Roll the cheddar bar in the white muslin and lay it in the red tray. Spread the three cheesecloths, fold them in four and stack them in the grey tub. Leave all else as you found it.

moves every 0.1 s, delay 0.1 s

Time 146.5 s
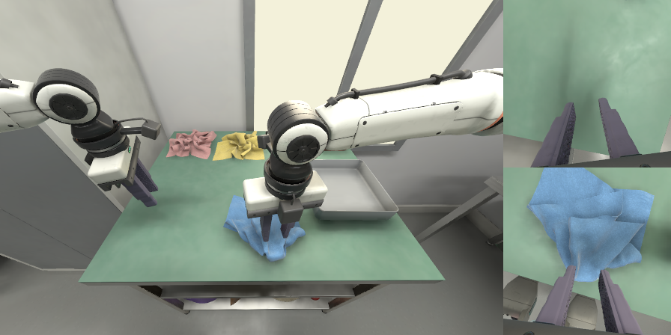C543 R517590296500600500597500525034e592514294 L437587318500600510531509405034e378519265 E500543

R524490514499483500500
R528493516499483500500
R531494519500483499500
R534494523501483499500
R536495525500484500500
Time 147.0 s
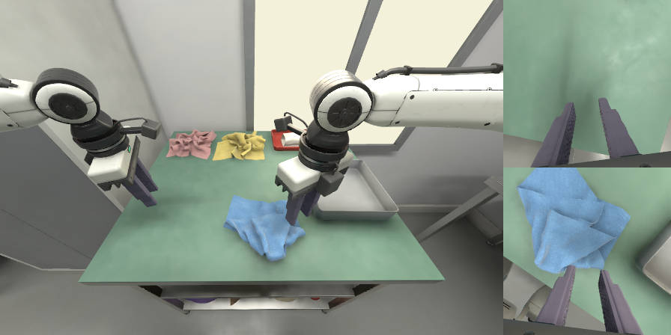C543 R533585306500600500584500554034e606517287 L437587318500600510531510405034e378519265 E500543

R537497524500485500500e522503484
R534499523500487499500e519503486
R526499518501490499500
R518500513501493500500
R509500507500496500500
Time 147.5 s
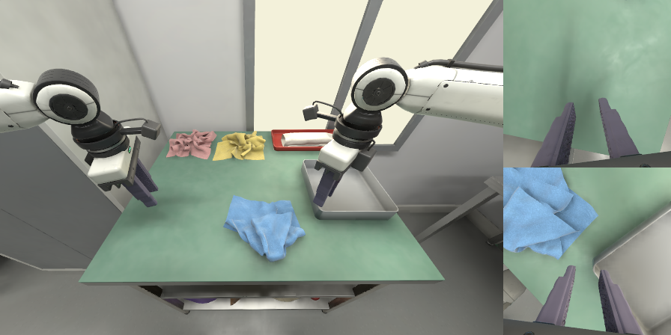C543 R549585317500600500570500571034e615520281 L437587318500600510531510405034e378519265 E500543

R503500502
hold
hold
R495501502501500500500 L509500503500499499500
R490502505502500501500 L519501506500498498500
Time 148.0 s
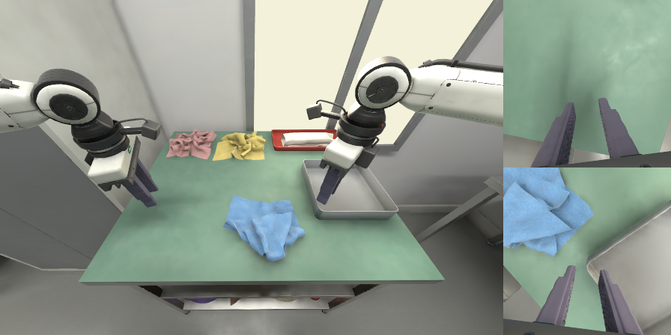C542 R549585318500600500570500572034e615520281 L439587319500600510531509405034e379519266 E500543

R485505509503500503500 L530502509500497497500e517492520
R481507511503500504500 L539502512500496496500
R478509512504500504500 L545503514500495495500
R476512512505500505500 L548506514500494495500
R477514512505500505500 L547508513500494494500
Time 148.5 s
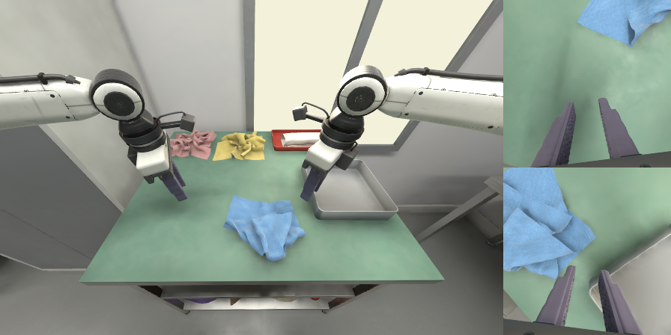C543 R540588323494600506569500572034e611521284 L457589324506599510538507408034e388517277 E500543

R480516510505500505500 L545510511500495494500e526502522
R483517508505500505500 L541511510500495494500e525502519
R486518506504500504500 L539513509500495494500e524505517
R489520505 L535516508500495495500
R491522503e495508505 L531520506500496496500
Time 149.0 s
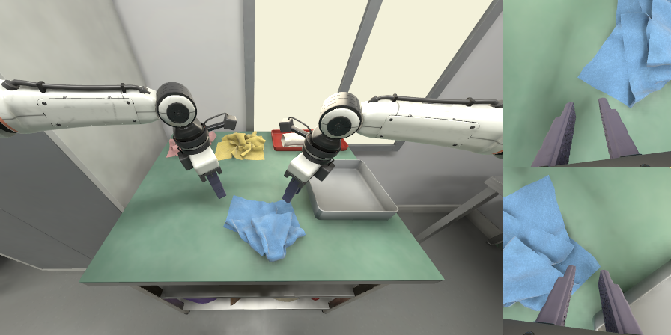C543 R529599327486598513569500572034e607527288 L482596330515598510549501413034e405519291 E500543

R493522503e494507505 L526525504
R495521502e495507504 L520529503
R497517501 L514525502
R499512500 L509518501
R500509499 L504512501
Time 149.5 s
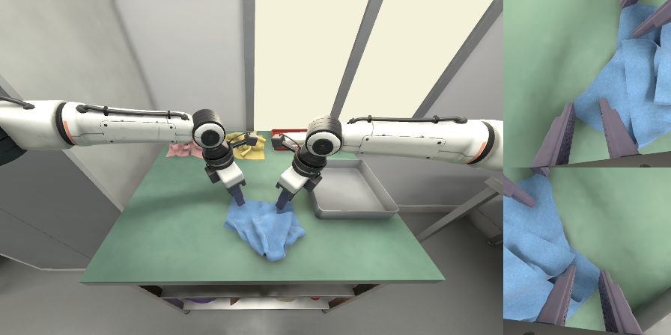C543 R527608328486598513569500572034e605530290 L492608332517598510550500414034e413524296 E500543

R500507500 L501509500
R500504500
R500501500500500500497
L499502500
hold
hold
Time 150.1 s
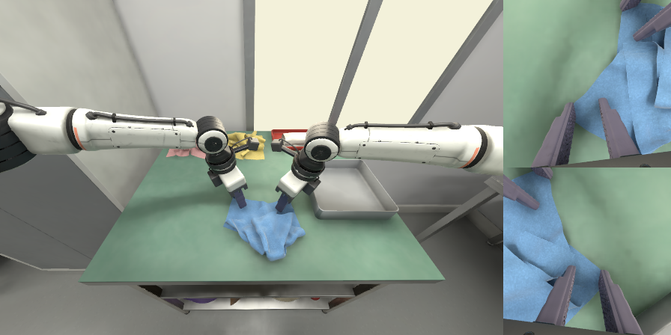C542 R527610328486598514569500572034e605532291 L493610332517598510550500414034e414526297 E500543

hold
hold
hold
R500501500500500500492 L499502500500500500490
L499502500500500500490
R500501500500500500503 L499502500500500500490
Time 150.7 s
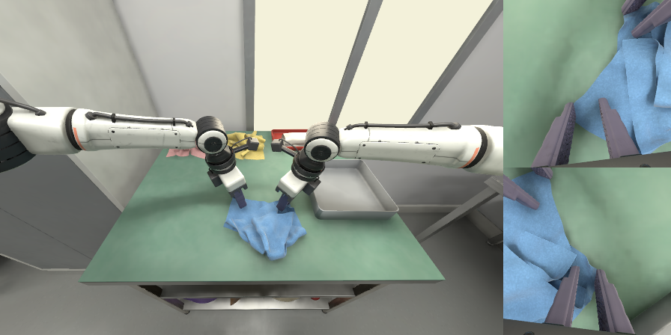C542 R527610328486598514569500572023e605532291 L493610332517598510550500414034e414526297 E500543

hold
hold
L500502500500500501503
R500501501500500501494 L500502500500500501494
R500501501500500501490 L499502499500500500490
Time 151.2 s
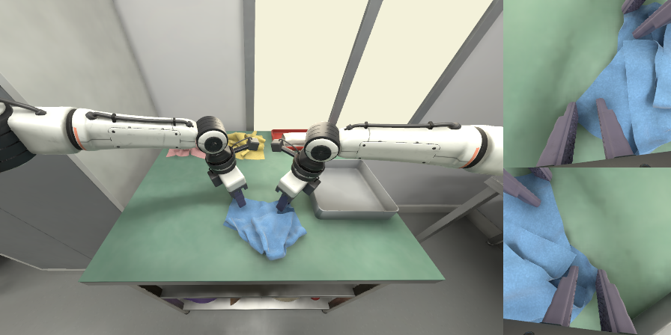C542 R527610328486598514569500572026e605532291 L493610332516598511550501414027e414526297 E500543

R500501500500500500490 L499502499500500500490
R500501500500500500490
L500502500499500500503
R500501500500500500503
hold
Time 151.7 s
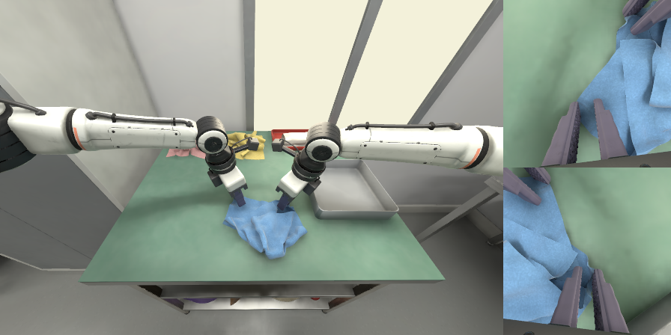C542 R527610328486598514569500572016e605532290 L493610332517598510550500414021e414526297 E500543

hold
R500501500500500500493 L499502500500500500490
R500501500500500500491 L499502500500500500490
R500501501500500500491 L499502500500500500490
R500501501499500500491
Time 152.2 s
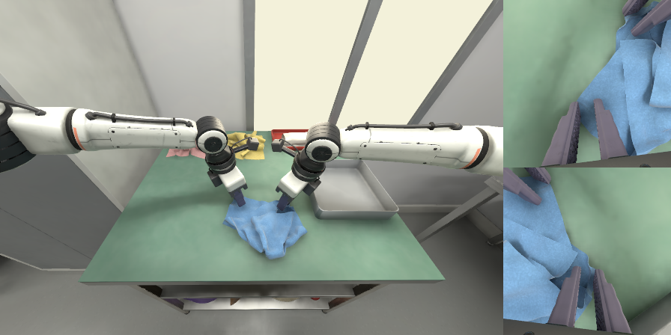C542 R527610328486598514569500572017e605532290 L493610332517598510550500414014e414527297 E500543

R500501500499500500503 L500502500500500500503
R500501500500500500500
hold
hold
R500501500500500500494 L499502500500500500493
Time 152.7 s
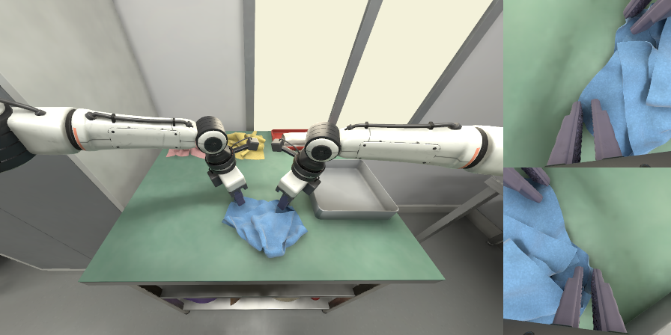C542 R527610328486598514569500572013e605532291 L493610332517598511550501414014e414527297 E500543

R500501500500500500494 L499502500500500500493
R500501500500500500493 L500502500499500500493
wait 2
L499502499500500500495
R500501501500500500495
hold
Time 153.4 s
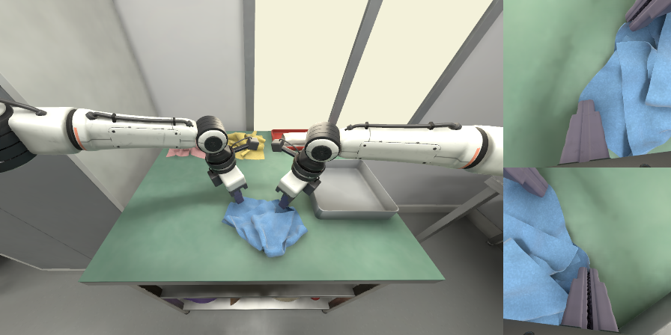C542 R527610328486598514569500572002e605532291 L493610332517598510551500414000e414527297 E500543

hold
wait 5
R500496501 L498498501
R501492503 L497493502
R503486505 L496487504
R504482506 L494483505e496489497
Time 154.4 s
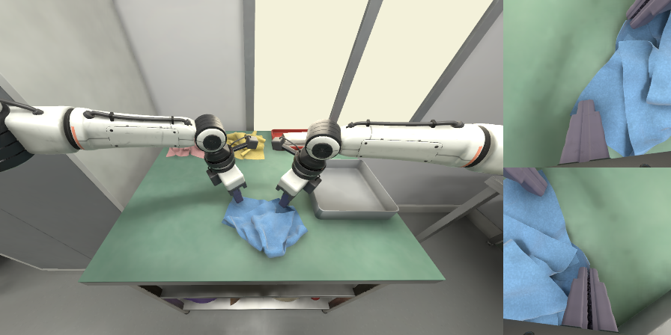C543 R527609329486598514569500572002e605531290 L492609333517598510551500414000e413526296 E500543

R504481508 L493481505
R504483509 L492482505
R504487508 L493486504
R503490507 L494491503
R502495504 L497495501
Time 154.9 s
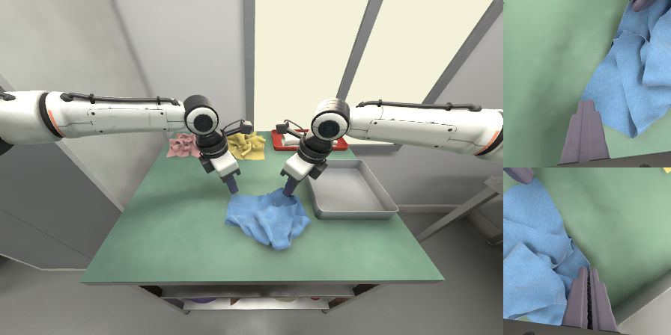C543 R530600333486598514569500572002e606528290 L488600335517598510551500414000e411522294 E500543

hold
L500500500
hold
hold
R501500501 L502501498499498502510
R503499502501500501500 L505503496498496504523
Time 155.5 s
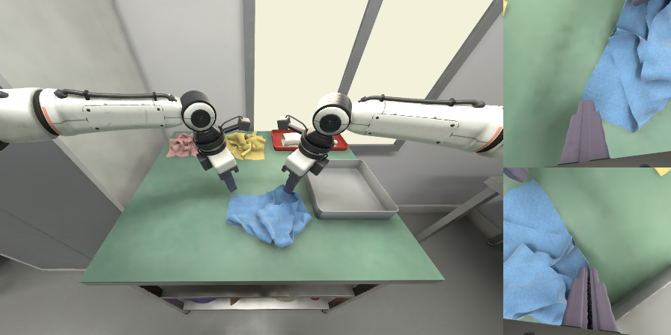C543 R530599334486598514569500572002e606527290 L488599335516598510552500414000e411521294 E500543

R505498503 L507505494496493506500
R506497503501500502500 L508508493495490507531
R507497504501500502500 L506510494494489508500
R507497504502500502500 L503512495494490508503
R505498503 L501514497496494505500
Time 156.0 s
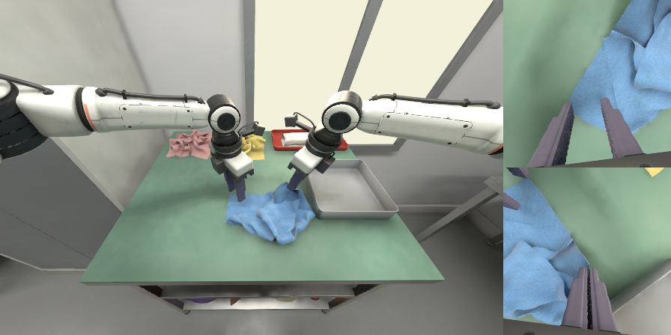C543 R533598336483597516569500572002e609528287 L491603332503600503564500423042e421521298 E500543

R503498502 L500516498498497502500
R501499501 L500515500
L500512500e503501501
L500509500e502502501
L500506500e501504501
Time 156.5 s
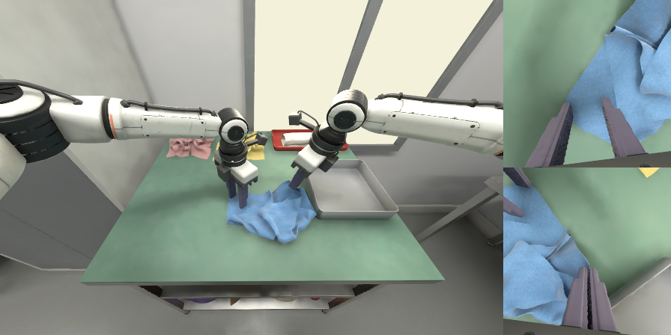C543 R534597336483597517569500572002e610528286 L491611332500600500567500426042e426524300 E500543

L500504500e500501500
hold
hold
L499502500500500500492
hold
hold
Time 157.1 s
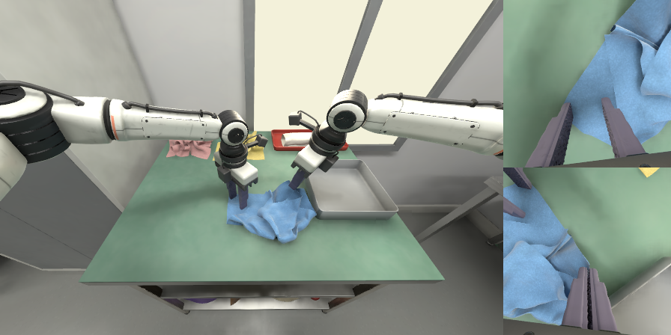C542 R534597336483597517569500572002e610528286 L491611332500600500567500426042e426524300 E500543

hold
L500502500500500500497
hold
L500502500500500500493
hold
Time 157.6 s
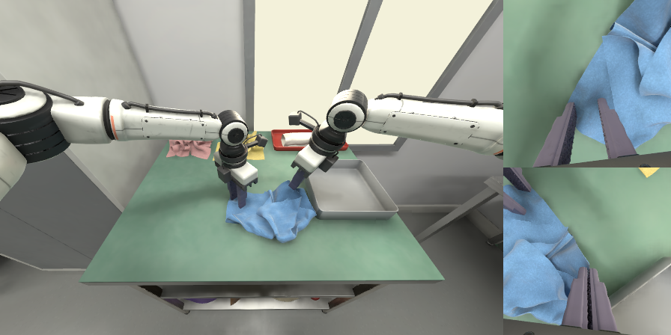C542 R534597336483597517569500572002e610528286 L491611332500600501567500426031e426524300 E500543

L500502500500500500496
hold
L500502500500500500494
hold
L500502500500500500496
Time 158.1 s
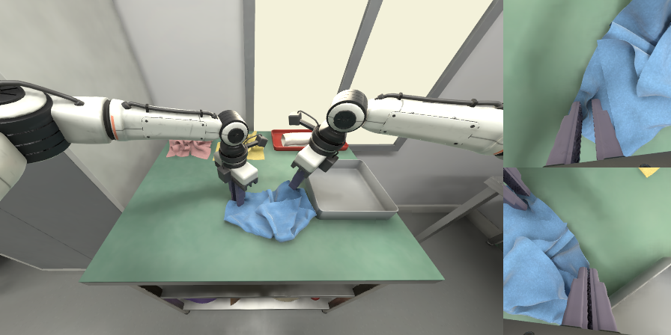C542 R534597336483597517569500572002e610528286 L491611332500600501568501426015e426524300 E500543

hold
L500502500499500500494
L500502500499500500494
hold
hold
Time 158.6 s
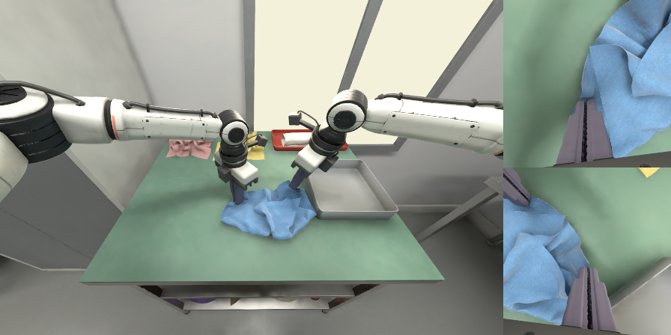C542 R534597336483597517569500572002e610528286 L491611332500600500568500426002e426524300 E500543

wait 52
R499495499499500499500 L497497499500500500500
R497490497498500498500 L493490499
R495483494496501496500 L489481499500499500500
R494478492495501494500e483482509 L487473498500498500500
R494473489494501494500e482479508 L485468497500497500500
